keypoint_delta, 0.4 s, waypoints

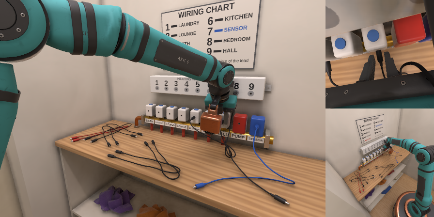R 242 236 703, 24 88 40, 86 0 -51, 22. Camera 366, -1 25 97, 100 2 0

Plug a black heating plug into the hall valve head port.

R476466427461506488471504513
